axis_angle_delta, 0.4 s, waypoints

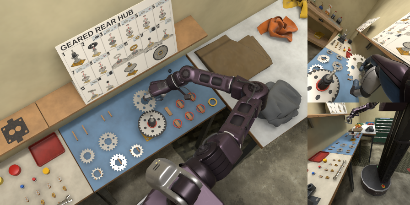R 433 -246 1012, 13 32 -94, 47 82 34, 16, tips 14 20 91, 14 59 92, 5 38 53, -9 35 47, -18 35 43. Base. Camera 14 114 2256, 30 -26 -92, -67 -74 -1

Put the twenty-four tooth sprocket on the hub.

position: -4.3 0.5 -2.5; rotation: 0.40 -0.27 0.87 16.2; gripper: 0.1; thumb: 0.1 1.3 -0.5; index: 0.2 -1.4 -0.6; middle: 0.0 0.0 0.0; ring: 0.0 0.0 0.0; little: 0.1 -0.1 0.1
base: 0.0 0.1 0.0
